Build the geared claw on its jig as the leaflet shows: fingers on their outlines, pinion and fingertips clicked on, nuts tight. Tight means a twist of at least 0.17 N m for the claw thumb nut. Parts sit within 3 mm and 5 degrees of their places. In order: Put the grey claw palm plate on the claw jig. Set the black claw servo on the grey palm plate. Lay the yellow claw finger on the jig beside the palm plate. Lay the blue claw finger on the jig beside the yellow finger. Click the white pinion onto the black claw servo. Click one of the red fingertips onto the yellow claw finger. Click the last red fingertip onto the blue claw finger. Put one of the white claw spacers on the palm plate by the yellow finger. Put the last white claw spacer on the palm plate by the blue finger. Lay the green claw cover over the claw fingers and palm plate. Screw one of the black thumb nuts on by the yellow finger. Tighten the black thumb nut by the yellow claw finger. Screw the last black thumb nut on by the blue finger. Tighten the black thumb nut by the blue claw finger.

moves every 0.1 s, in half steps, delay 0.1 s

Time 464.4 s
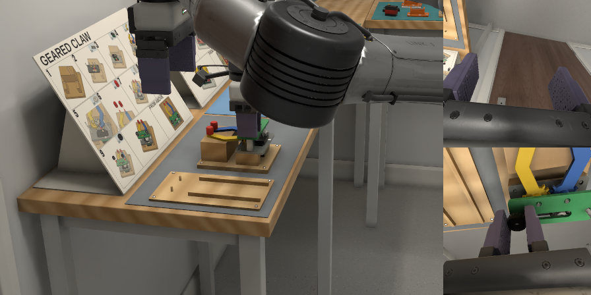C522 R502630589501600500523500597022e549563653 L474573496500600500473500404094e512548427

R500500500502616501500
R500500500500618500500
R500500500500618500500e500496500
R500500500500612500510
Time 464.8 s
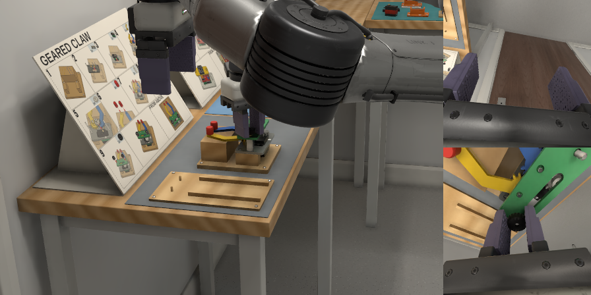C522 R502630589500600500592500540022e549563653 L474573496500600500473500404094e512548427

R500500500500588500509
R500500500500556500500
R500500500500512500500
R500498500501472498500
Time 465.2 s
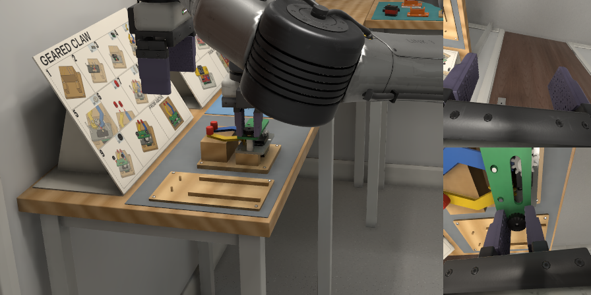C522 R502630589500600500598500479022e549562653 L474573496500600500473500404094e512548427

R500498500501430498500
R500500500500402500500e500496500
R500502500500388500500
R500500500500384500500
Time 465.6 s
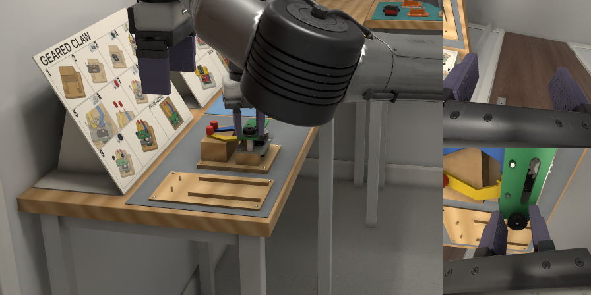C522 R502630589500600500598500519031e549562652 L474573496500600500473500404094e512548427

R500500500500384500500
R500500500500384500500
R500500500501384498500
R500500500501382498500e497498496
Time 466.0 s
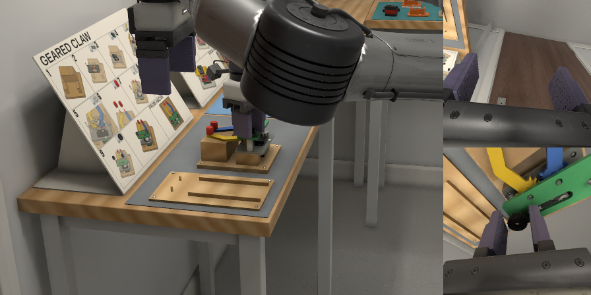C522 R502630589500600500553500585031e549563653 L474573496500600500473500404094e512548426

R500500500500384500500
R500500500500384500500
R502500501500384500500
R500500500500384500500e500498500
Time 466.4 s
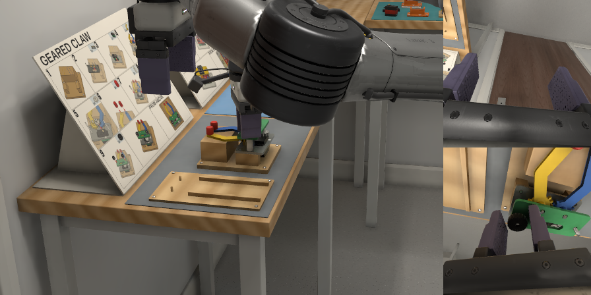C522 R502630589500600500474500597031e549563653 L474573495500600500473500404094e512548426

R500500500500384500500
R500498500501384498500
R500500500501384498500
R500500500501382498500e500500500
